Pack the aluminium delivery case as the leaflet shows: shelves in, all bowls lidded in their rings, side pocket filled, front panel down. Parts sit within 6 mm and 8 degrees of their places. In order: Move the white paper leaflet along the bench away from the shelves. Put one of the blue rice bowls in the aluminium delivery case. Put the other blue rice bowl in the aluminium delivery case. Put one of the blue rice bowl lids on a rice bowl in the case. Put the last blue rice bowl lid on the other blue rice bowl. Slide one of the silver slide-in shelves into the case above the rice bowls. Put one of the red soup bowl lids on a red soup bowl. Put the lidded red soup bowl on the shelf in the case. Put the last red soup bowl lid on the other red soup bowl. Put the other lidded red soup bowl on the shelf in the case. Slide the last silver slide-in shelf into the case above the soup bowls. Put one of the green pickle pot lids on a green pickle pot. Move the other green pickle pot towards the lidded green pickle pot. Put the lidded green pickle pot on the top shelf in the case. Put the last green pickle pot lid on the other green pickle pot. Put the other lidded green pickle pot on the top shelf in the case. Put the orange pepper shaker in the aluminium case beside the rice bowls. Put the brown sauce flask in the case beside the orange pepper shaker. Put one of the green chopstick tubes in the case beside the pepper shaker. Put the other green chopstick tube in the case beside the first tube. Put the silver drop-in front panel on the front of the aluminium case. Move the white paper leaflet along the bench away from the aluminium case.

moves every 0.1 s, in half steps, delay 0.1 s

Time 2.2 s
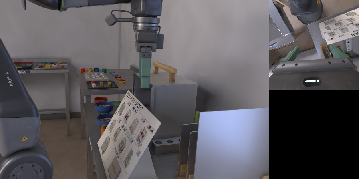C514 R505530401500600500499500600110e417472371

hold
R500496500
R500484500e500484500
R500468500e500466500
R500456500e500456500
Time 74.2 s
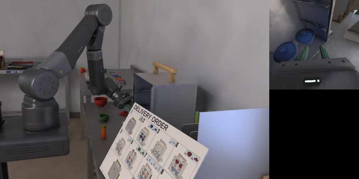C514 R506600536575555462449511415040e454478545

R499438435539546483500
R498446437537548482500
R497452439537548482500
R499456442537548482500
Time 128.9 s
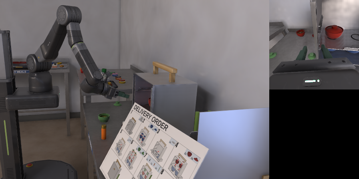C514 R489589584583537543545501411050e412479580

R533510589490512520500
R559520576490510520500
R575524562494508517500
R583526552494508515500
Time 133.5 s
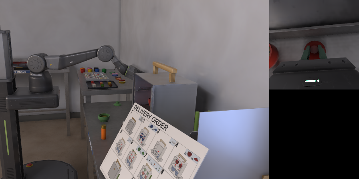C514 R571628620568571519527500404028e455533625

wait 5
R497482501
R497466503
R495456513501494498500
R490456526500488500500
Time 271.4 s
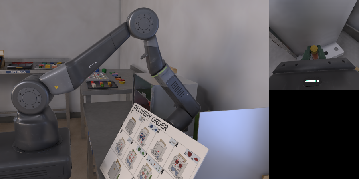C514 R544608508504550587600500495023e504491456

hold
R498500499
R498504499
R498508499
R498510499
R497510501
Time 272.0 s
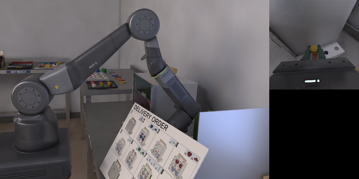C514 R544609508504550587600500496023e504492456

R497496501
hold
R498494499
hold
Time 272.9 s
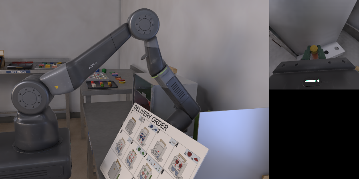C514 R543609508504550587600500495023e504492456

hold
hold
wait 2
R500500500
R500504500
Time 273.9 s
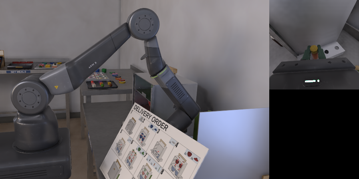C514 R543609507504550587600500495023e504492456

hold
hold
hold
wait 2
R504494501
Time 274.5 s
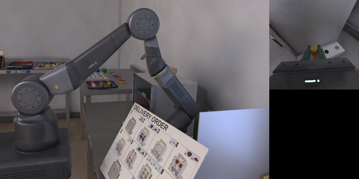C514 R543609507504550587600500495023e504492456

R507492505
R505494504
hold
hold
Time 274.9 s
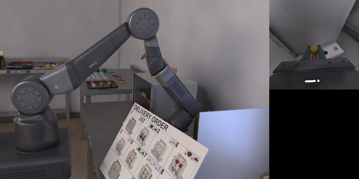C514 R544608508504550587600500496023e504492456

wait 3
R498502499
R498506499
R498510499
R497510501
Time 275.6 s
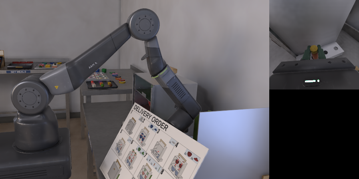C514 R544609508504550587600500496023e504492456

R498498499
hold
hold
hold
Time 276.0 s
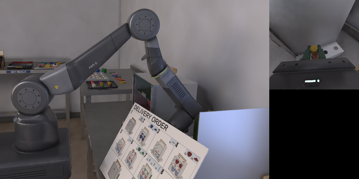C514 R544609508504550587600500495023e504492456

R497498501
hold
hold
R494494500
R489492500
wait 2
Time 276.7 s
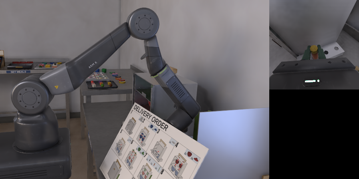C514 R543608508504550587600500495023e504491456

R498498499
hold
hold
R500502500
R500508500
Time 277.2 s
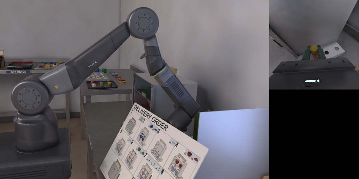C514 R543608508504550587600500495023e504491456

R497510501
R497508501
R498510499
R498510499
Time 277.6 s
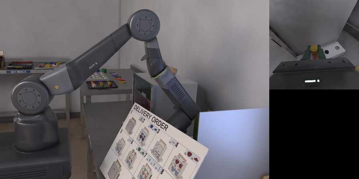C514 R543610508504550587600500495023e505493456

R498510499
R498508499
R498508499
R498508499
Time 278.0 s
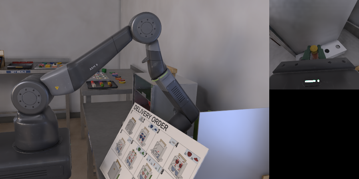C514 R543612508504550587600500495023e506495456

R498510499
R498510499
R498510499
R496508500
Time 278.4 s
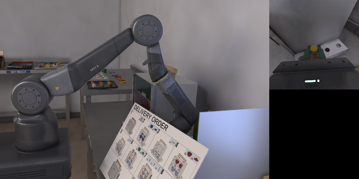C514 R543615508504550587600500495023e507497456

R496508500
R496510499
R498510499
R498510499
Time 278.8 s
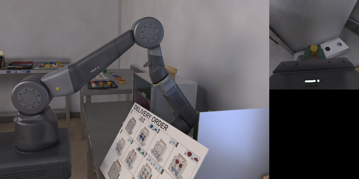C514 R543617508504550587600500495023e508498456

hold
hold
R496500499
hold
R498498499
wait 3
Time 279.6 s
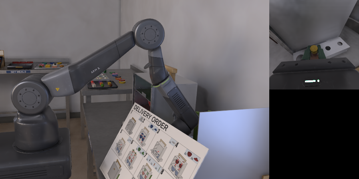C514 R543618508504550587600500495023e509500457

hold
R498498499500500500512
hold
hold
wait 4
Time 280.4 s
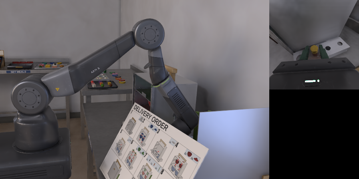C514 R543618508504550587600500495035e509500456

hold
hold
hold
R497492486
R497482469
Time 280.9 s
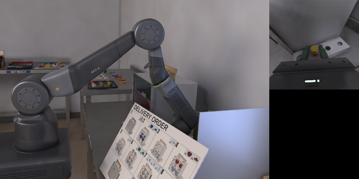C514 R543618508504550587600500496035e509500457

R496476460
R496470458499502497500
R507452464498508495500
R518432470498514495500
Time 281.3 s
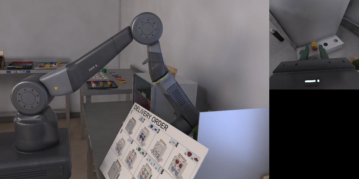C514 R543612499506550586600499494035e507495451

R522414474498522495500
R522404476498532495500
R513404466499540497500
R507406453501546503500
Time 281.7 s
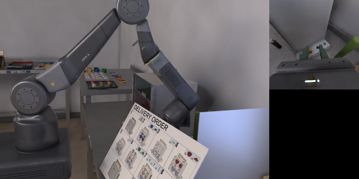C514 R548593493524551582597495474035e495480447

R508412439505552504500
R513420432505556504500
R516430434505552504500
R517442442504544501500
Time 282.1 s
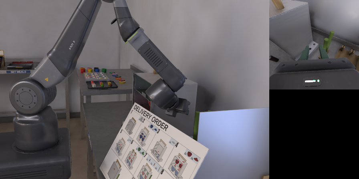C514 R550575480553550568579499439035e477463442

R514460458500532500500
R508474473500522500500
R502486488500512500500
R501494496
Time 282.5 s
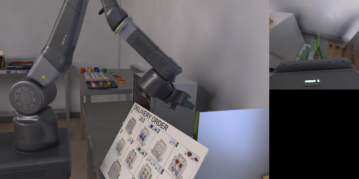C514 R553567471567550556564500423035e466457441

hold
hold
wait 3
R507512509500500500505
R519524518
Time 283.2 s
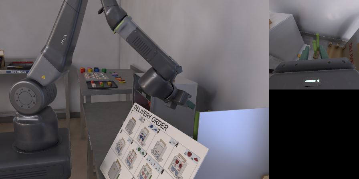C514 R553567471567550555563500423035e466456441

R527534525
R529536526
R532536529
R532534529
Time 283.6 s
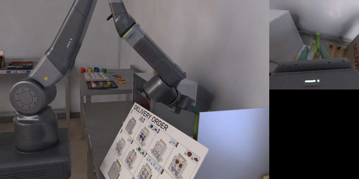C514 R559574476567550555563500423040e474461443

R527530525
R522522521
R517516517
R513512511
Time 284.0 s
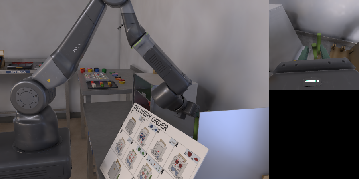C514 R566581481567550555563500423040e483467445

R506506507
hold
hold
hold
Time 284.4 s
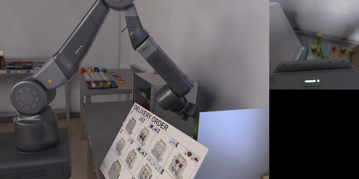C514 R568583483567550555563500423040e485469446

R486488491500500500512
R474476479
R465466474
R464464471
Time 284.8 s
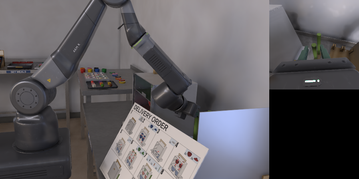C514 R564580480567550555563500423051e482467445

R464462471
R463460473
R462458475
R457460484498498499500
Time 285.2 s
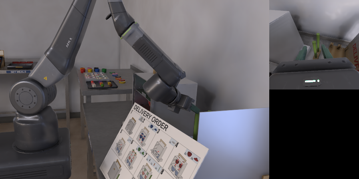C514 R557571474567550555563500423052e472460442

R441468510496494500500
R424478538491488501500
R413484555489484500500
R409488560490482498500
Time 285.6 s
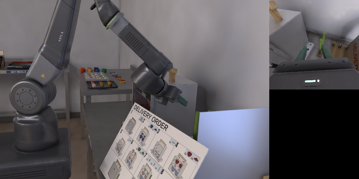C514 R543565478563553557568497427052e460453444

R408492562492480499500
R410494562491476501500
R412500565489472500500
R413508568489470500500
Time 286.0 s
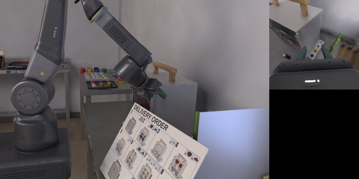C514 R523564491554557562579492439052e447448448

R416520569487468500500
R421534569487466501500
R428552567485466505500
R438566562485466507500
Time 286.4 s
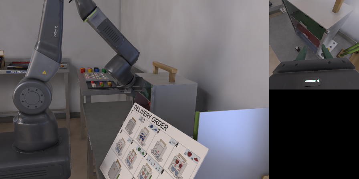C514 R505569506538563567591487461052e442447453

R447576557485468511500
R453582551488470515500
R458584544490474515500
R461580537491478514500
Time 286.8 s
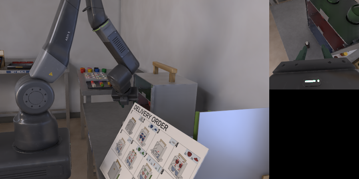C514 R494587519516573567598493484052e455453465

R467562526494484511500
R477540517496490509500
R489518507
R496504500
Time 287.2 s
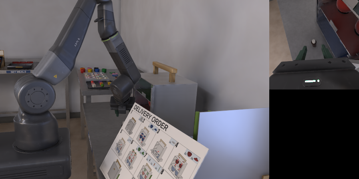C514 R488599524503576564600500495052e466461476

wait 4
R498500499
hold
hold
hold
R499514508
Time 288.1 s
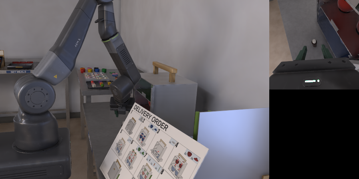C514 R488599524503576564600500495052e466462477

R499532519
R499544525500498500500
R500548528
R500550528
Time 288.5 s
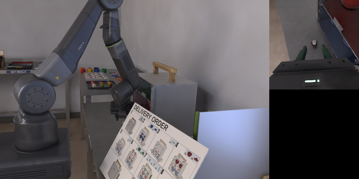C514 R488607529503577564600500496052e472467481

R500548530
R498540527
R500534523
R500526517
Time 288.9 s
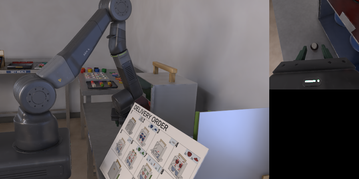C514 R489617535503577564600500496052e479477489

R500518513
R500508506
hold
hold
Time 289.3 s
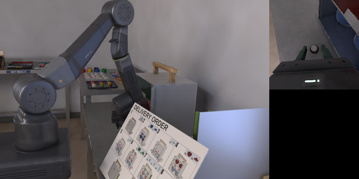C514 R489620538503576564600500496052e481481493

hold
hold
hold
R499498497
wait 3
R499498497500500500460
R499498497500500500460
R498500499500500500460
R498500499
R498498499500500500461
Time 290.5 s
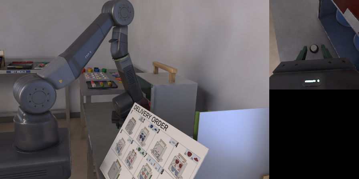C514 R489620537503577564600500496039e481481493

R499498497
hold
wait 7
R499480497
R500458494
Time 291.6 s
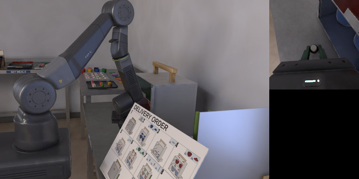C514 R489620537503577564600500496028e481481493

R501438481
R504424467501498498500
R506416455500496500500
R509414448500496500500
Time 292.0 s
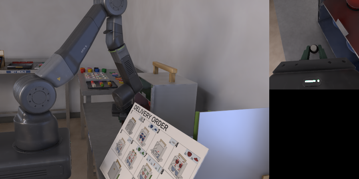C514 R489608534503576564600500496028e473470486

R513416443498496499500
R515416442498496499500
R521418439500496500500
R526424437500494500500
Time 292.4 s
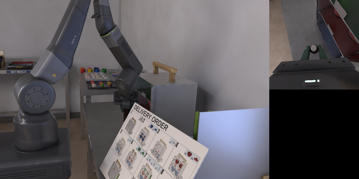C514 R492590522501577564600500499028e459457472

R535430436500494500500
R543436437500494500500
R556452436500492500500
R567474440500490500500
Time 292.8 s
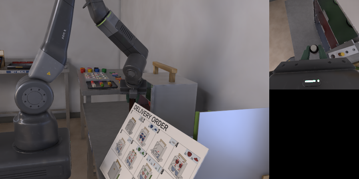C514 R500574508498577564600500504028e450450460

R575510453500490500500
R575542471500490500500
R566568489500492500500
R555580501501494498500
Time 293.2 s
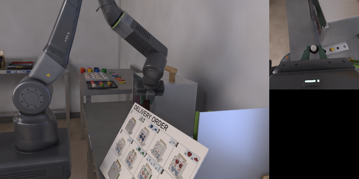C514 R515575498492577564599500511028e463455457

R543586512501496498500
R535584515498496499500
R528578517
R522566517501498498500
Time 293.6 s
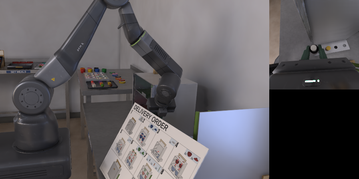C514 R526594499490577563599500516028e482468461

R514552514
R509538510
R502518505
hold
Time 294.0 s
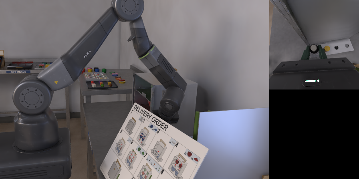C514 R530606503490577563599500517028e491478464

R498498499
hold
hold
hold
